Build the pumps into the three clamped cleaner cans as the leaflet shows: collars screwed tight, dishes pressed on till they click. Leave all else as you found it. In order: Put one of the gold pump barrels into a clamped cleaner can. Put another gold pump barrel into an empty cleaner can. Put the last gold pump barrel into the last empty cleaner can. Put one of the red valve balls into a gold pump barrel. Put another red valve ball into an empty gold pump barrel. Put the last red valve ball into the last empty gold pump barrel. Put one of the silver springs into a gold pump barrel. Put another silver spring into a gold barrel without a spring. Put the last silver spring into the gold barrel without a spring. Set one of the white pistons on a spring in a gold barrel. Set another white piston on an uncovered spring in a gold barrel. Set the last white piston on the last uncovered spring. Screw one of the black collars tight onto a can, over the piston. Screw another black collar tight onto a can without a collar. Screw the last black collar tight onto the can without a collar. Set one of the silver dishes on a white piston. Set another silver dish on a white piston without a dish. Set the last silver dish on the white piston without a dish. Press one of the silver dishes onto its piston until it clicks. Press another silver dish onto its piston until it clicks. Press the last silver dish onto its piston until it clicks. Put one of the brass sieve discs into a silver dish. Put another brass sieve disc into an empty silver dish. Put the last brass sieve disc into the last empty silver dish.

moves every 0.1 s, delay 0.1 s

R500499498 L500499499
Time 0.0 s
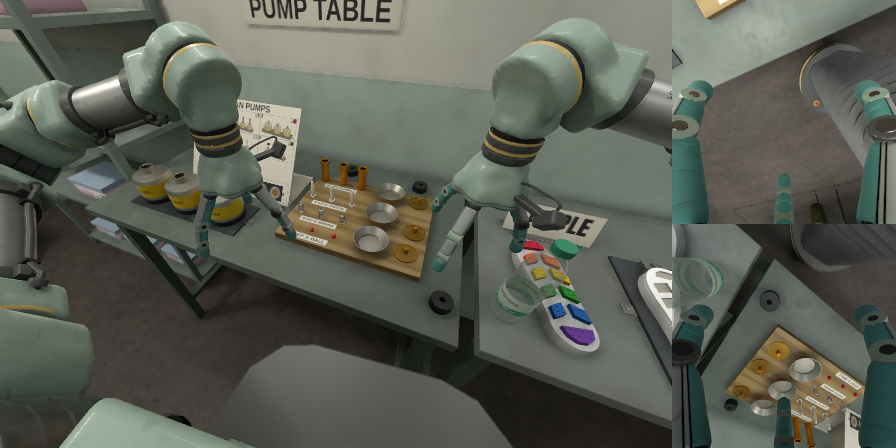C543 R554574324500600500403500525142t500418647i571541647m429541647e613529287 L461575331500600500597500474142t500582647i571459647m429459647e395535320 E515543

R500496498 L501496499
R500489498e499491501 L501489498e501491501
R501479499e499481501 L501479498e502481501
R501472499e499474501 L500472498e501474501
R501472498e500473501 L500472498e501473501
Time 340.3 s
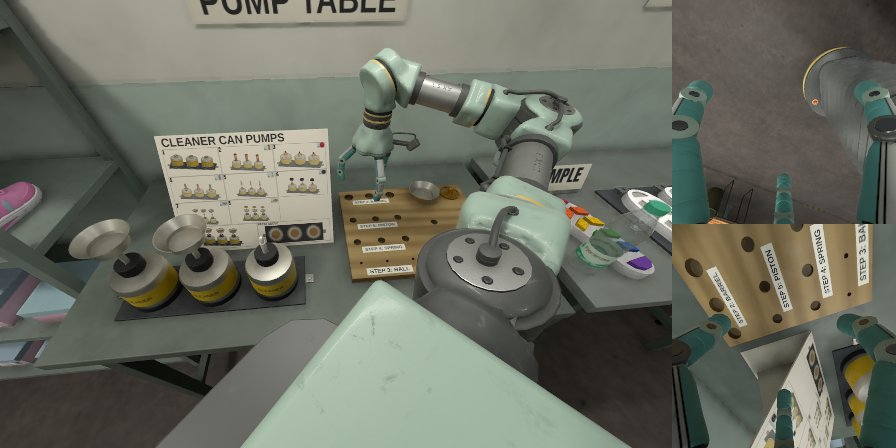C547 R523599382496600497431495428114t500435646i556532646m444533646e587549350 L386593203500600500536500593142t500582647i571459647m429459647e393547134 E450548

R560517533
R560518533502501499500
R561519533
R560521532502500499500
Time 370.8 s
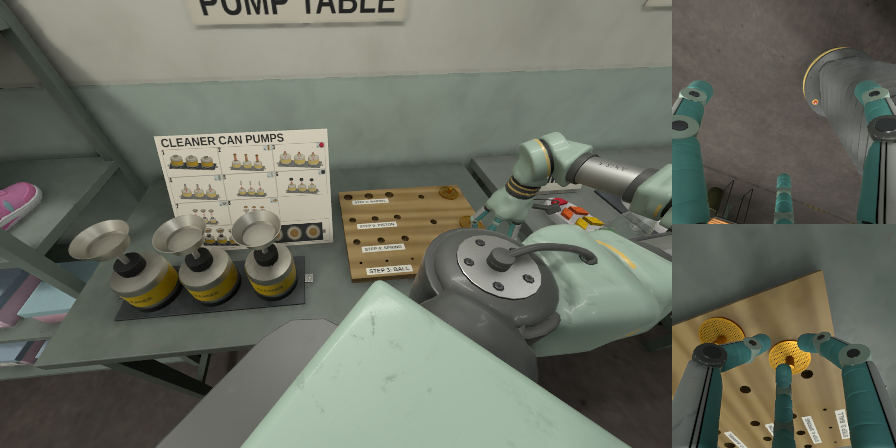C547 R602624358500600500431500428032t500476647i521512647m479512647e622549292 L386593203500600500536500593142t500582647i571459647m429459647e392547135 E450548

R465503502
R474509501
R487510500
R495506499500500501500
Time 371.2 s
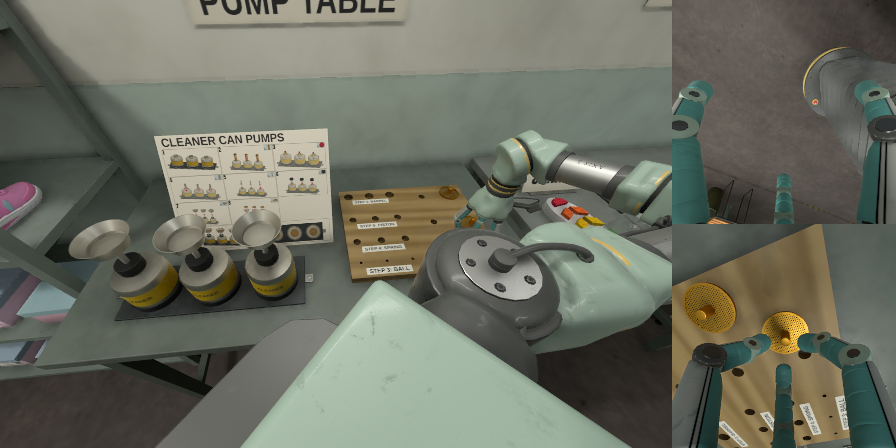C547 R592625358501600500431501428032t500476647i521512647m479512647e621551296 L386593203500600500536500593142t500582647i571459647m429459647e392547135 E450548

hold
hold
hold
hold
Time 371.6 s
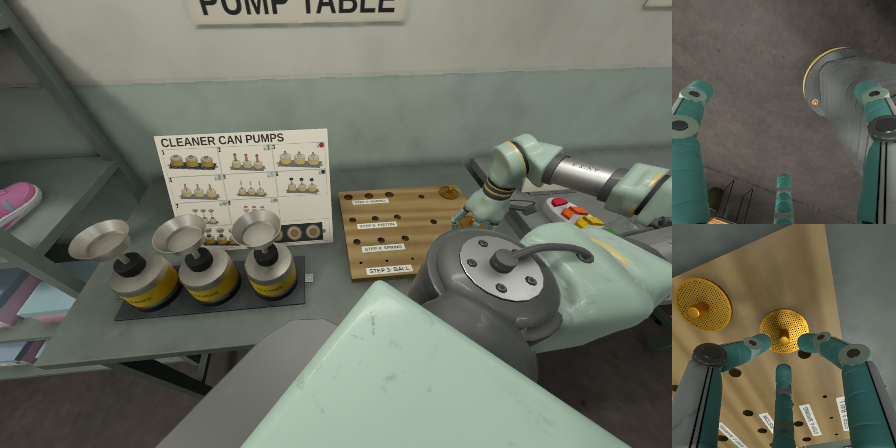C547 R591627358500600500431500428032t500476647i521512647m479512647e621552297 L386593203500600500536500593142t500582647i571459647m429459647e392547135 E450548

R500510499t500506500i495497500m505497500
R501521499
R501523499t500506500i495497500m505497500
R501516499t500506500i495497500m506497500
R501507500t500506500i495497500m506497500
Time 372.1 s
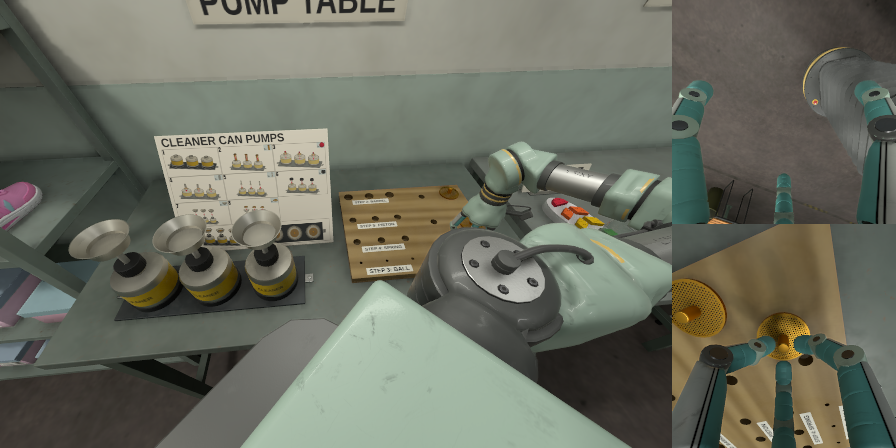C547 R591632358500600500431500428022t500482647i517510647m483509647e621554297 L386593203500600500536500593142t500582647i571459647m429459647e392547135 E450548

Rt500506500i495497500m506497500
R500500499t500506499i495497499m506497499
Rm504498499
Rt500504498i495497497m505497497
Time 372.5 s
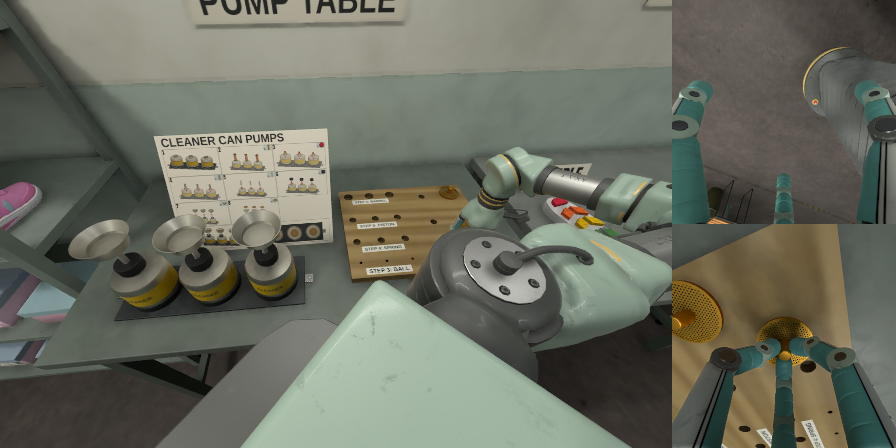C547 R591634359500600500431500428011t500488647i512507648m488507648e621555298 L386593203500600500536500593142t500582647i571459647m429459647e392547135 E450548

Rt500506496i491494494m509494494
Rt500509495i487493492m512493492
Ri488493493m512493493
Rm511494494
R501497499i489494494
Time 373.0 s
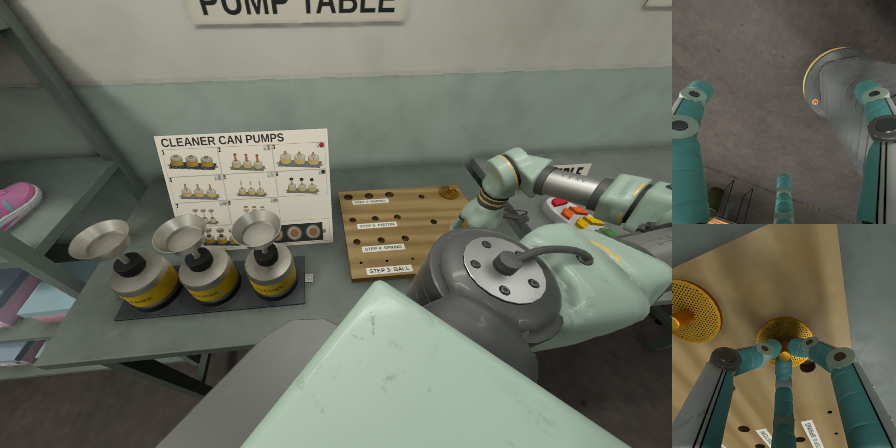C547 R591634358500600500431500428008t500489646i511506646m490506646e621555298 L386593203500600500536500593142t500582647i571459647m429459647e392547135 E450548

R501492499
R501486499
R501483499e500495499
R501483499
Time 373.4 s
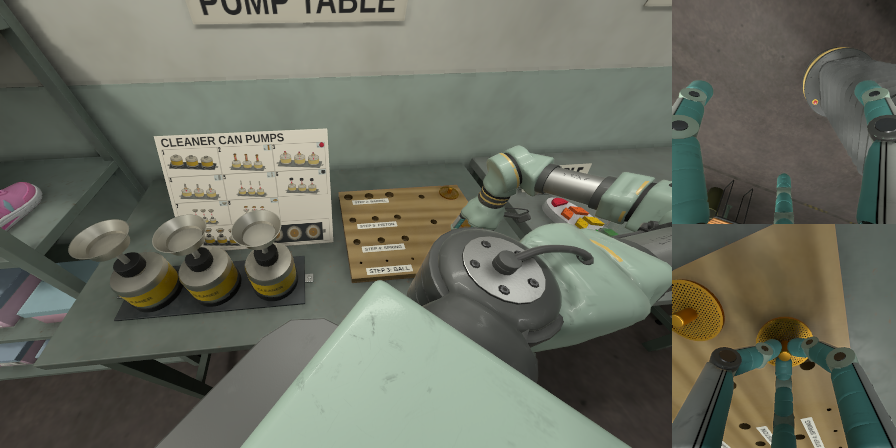C547 R591632358500600500431500428008t500489646i511506646m490506647e621554297 L386593203500600500536500593142t500582647i571459647m429459647e392547135 E450548

R500487499
hold
hold
hold
